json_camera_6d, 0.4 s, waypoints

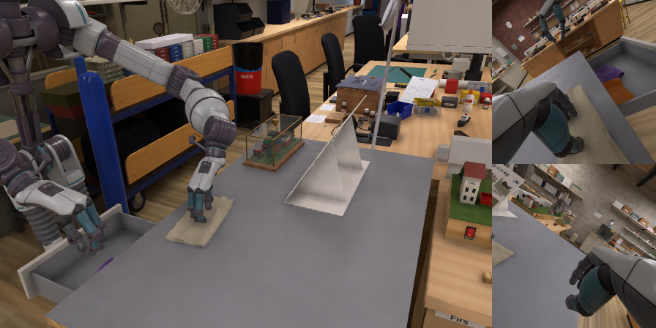R -347 176 829, 27 90 33, 88 -10 -45, 24, tips 21 36 153, 30 80 155, 6 80 154. L -132 144 1168, 3 90 43, 32 -42 85, 47, tips 21 -24 153, 29 -92 155, 6 -92 154. Base. Camera 1506, -3 -90 -44
{"right": {"position": [-0.347, 0.176, 0.829], "rotation": [0.378, -0.413, 0.828, 0.885, -0.102, -0.455], "gripper": 0.024, "thumb": [0.021, 0.036, 0.153], "index": [0.030, 0.080, 0.155], "middle": [0.006, 0.080, 0.154]}, "left": {"position": [-0.132, 0.144, 1.168], "rotation": [-0.946, -0.112, 0.303, 0.322, -0.419, 0.849], "gripper": 0.047, "thumb": [0.021, -0.024, 0.153], "index": [0.029, -0.092, 0.155], "middle": [0.006, -0.092, 0.154]}, "base": [0.000, 0.000, 0.000]}

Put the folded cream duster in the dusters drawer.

{"right": {"position": [-0.347, 0.176, 0.829], "rotation": [0.378, -0.413, 0.828, 0.885, -0.102, -0.455], "gripper": 0.024, "thumb": [0.021, 0.035, 0.153], "index": [0.030, 0.080, 0.154], "middle": [0.006, 0.080, 0.154]}, "left": {"position": [-0.131, 0.150, 1.171], "rotation": [-0.946, -0.112, 0.304, 0.322, -0.420, 0.848], "gripper": 0.047, "thumb": [0.022, -0.024, 0.154], "index": [0.030, -0.092, 0.155], "middle": [0.006, -0.092, 0.154]}, "base": [0.000, 0.000, 0.000]}
